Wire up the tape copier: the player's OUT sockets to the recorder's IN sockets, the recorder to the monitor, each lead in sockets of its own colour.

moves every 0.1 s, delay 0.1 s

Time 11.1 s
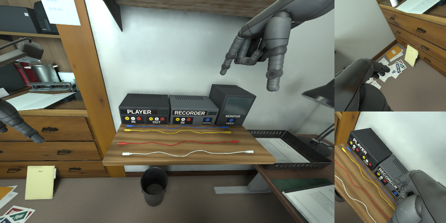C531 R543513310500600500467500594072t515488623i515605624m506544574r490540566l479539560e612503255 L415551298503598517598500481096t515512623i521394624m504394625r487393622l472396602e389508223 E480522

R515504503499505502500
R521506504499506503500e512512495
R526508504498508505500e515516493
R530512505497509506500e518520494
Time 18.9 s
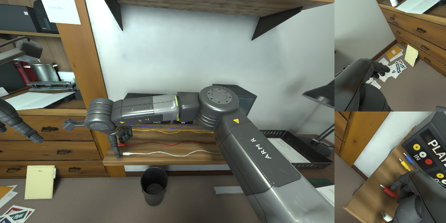C531 R457596329511598486483516597050t515503625i515591626m506544574r490540566l478539560e535536315 L415551298504598517598500481096t515512623i521394624m504394625r487393622l472396602e390507223 E480522

R506499490500490500500
R505499491500491500500
R505498492500493500500
R504489495500496500500
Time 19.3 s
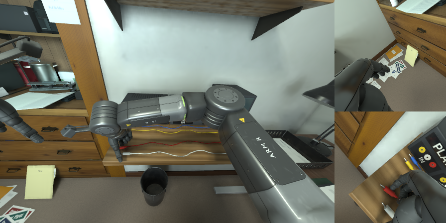C531 R459596325513598488470516594050t515503625i515591626m506544574r490540566l478539560e540535315 L415551298504598517598500481096t515512623i521394624m504394625r487393622l472396602e390507223 E480522

R502481501500499500500
R499479514500503500500
R497484526500507500500
R495491538500511500500
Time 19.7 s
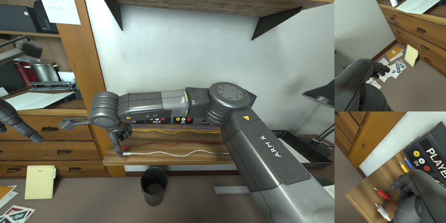C531 R459589330512598487473516595050t515503625i515591626m506544574r490540566l478539560e540533315 L415551298504598517598500481096t515512623i521394624m504394625r487393622l472396602e390507223 E480522

R494496546500513500500
R495498547500513500500
R495498543501512500500
R497499534501509500500
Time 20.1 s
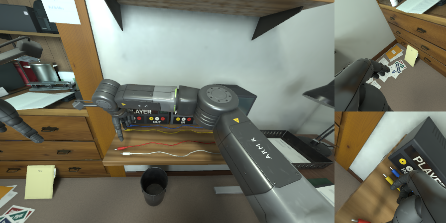C531 R456588348510598485490516598050t515503625i515591626m506544574r490540566l478539560e532535313 L415551298504598517598500481096t515512623i521394624m504394625r487393622l472396602e390507222 E480522

R498499525501507501500
R500498513
R500499504
R501499500
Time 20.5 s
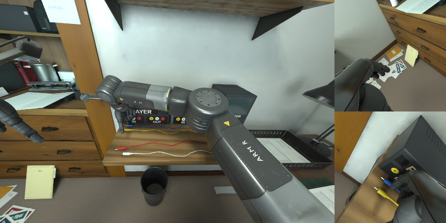C531 R455588355509598485496516599050t515503625i515591626m506544574r490540566l478539560e528537313 L415551297504598517598500481096t515512623i521394624m504394625r487393622l472396602e390507222 E480522

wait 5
R502498500
hold
hold
hold
R501508499
R501517499500500499500
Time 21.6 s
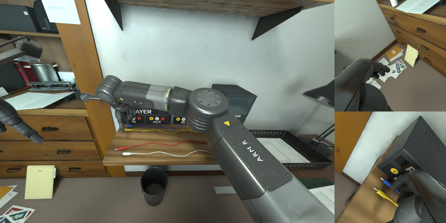C531 R455588355509598485496516599050t515503625i515591626m506544574r490540566l478539560e528537313 L415551298504598517598500481096t515512623i521394624m504394625r487393622l472396602e390507222 E480522

R501522499
R501517499
R503510495500497500500
R505503491500493500500
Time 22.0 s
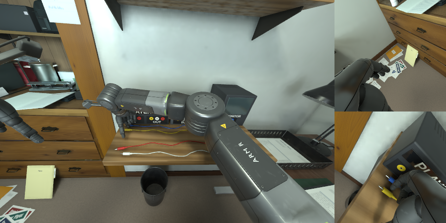C531 R455595355510598485496516599050t515503625i515591626m506544574r490540566l478539560e528540313 L415551298504598517598500481096t515512623i521394624m504394625r487393622l472396602e390507222 E480522

R505498487500491501500
R505498486500490501500
R506499484500489500500
R507499483500489500500
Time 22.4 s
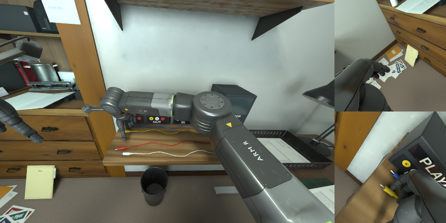C531 R457596351511598486485516598050t515503625i515592626m506544574r490540566l478539560e533540315 L415551297504598517598500481096t515512623i521394624m504394625r487393622l472396602e390507222 E480522

R508499480500489500500
R509498478500490500500
R510498477499491500500
R509497480499493500500
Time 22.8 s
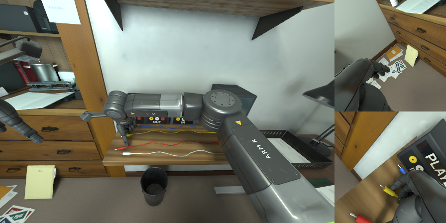C531 R460596342513598489469515594050t515503625i515592626m506544574r490540566l478539560e542538317 L415551297504598517598500481096t515512623i521394624m504394625r487393622l472396602e390507222 E480522

R506490487
R502482496500499500500t500495500i500504500
R496480507501503500500t500489499i500510499
R490484517502508500500t500486498i500513498
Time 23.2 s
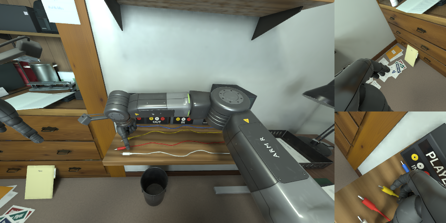C531 R462593338514598489464516592052t515501625i515593626m506544574r490540566l478539560e544536316 L415551298504598517598500481096t515512623i521394624m504394625r487393622l472396602e390507222 E480522

R485491526503513501500
R482497531503515501500
R482500531503515501500
R483500529504514501500
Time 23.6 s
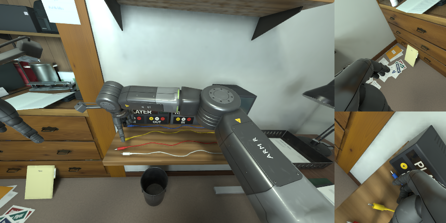C531 R456589348512599490479513597072t515488623i515606624m506544574r490540566l478539560e534536314 L415551298504598517598500481096t515512623i521394624m504394625r487393622l472396602e390507223 E480522

R487499523504511501500
R491499516503508501500
R497499508
hold
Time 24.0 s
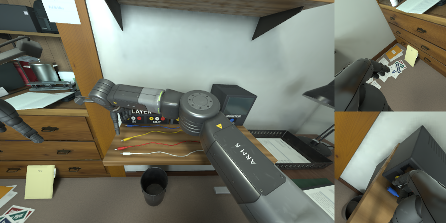C531 R449589358509599492496509600072t515487623i515606624m506544574r490540566l478539560e522539310 L415551297504598517598500481096t515512623i521394624m504394625r487393622l472396602e390507223 E480522

hold
hold
hold
R500507499e498511502
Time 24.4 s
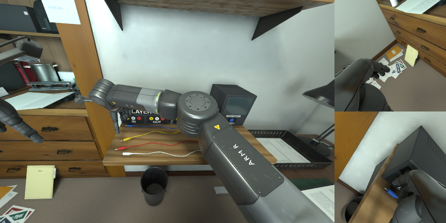C531 R449589359509599492496508600072t515487623i515606624m506544574r490540566l478539560e522539310 L415551298504598517598500481096t515512623i521394624m504394625r487393622l472396602e390507222 E480522

R500516500e499519504
R501520500e500519504
R502517499
R503507493499500500500
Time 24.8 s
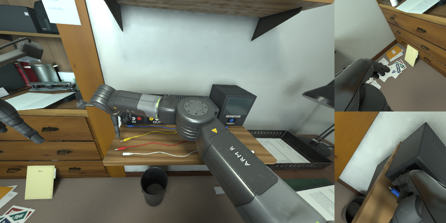C531 R449595359509599492496508600072t515487623i515606624m506544574r490540566l478539560e522545312 L415551298504598517598500481096t515512623i521394624m504394625r487393622l472396602e390507223 E480522

R504502487497500500500
R505497485
R506498487
R504498496
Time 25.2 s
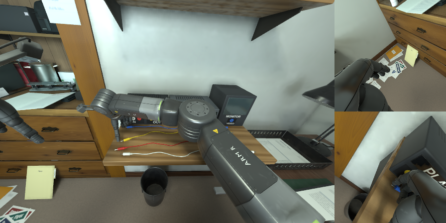C531 R450597354509599490495510599072t515487623i515606624m506544574r490540566l478539560e525545313 L415551298504598517598500481096t515512623i521394624m504394625r487393622l472396602e390508223 E480522

R501499505
R499499510
R500499509
R508499506
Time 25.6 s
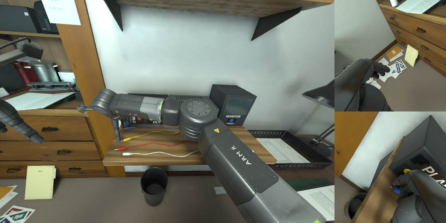C531 R450597356509599490496511599072t515487623i515606624m506544574r490540566l478539560e524545313 L415551298504598517598500481096t515512623i521394624m504394625r487393622l472396602e390508223 E480522

R516499501500500500500
R517498493500498500500
R513498485500495500500
R510499482500492500500
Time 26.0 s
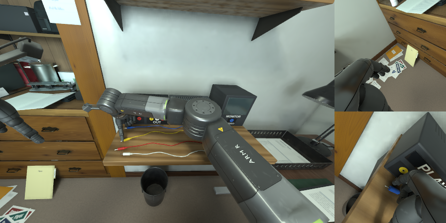C531 R455597355509599490493511599072t515487623i515606624m506544574r490540566l478539560e531544315 L415551298504598517598500481096t515512623i521394624m504394625r487393622l472396602e390507223 E480522

R510499484500490500500
R510498486499490500500
R511498487499490500500
R510499489500491500500
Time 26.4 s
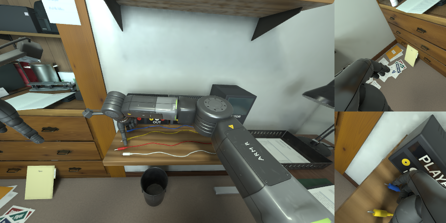C531 R459597349511599491481511597072t515487623i515606624m506544574r490540566l478539560e539543317 L415551298504598517598500481096t515512623i521394624m504394625r487393622l472396602e390508223 E480522

R509497491500492500500
R505488495500495500500
R503479499500498502500t500508502i500497501
R503482507499499507500t500513502i500492502
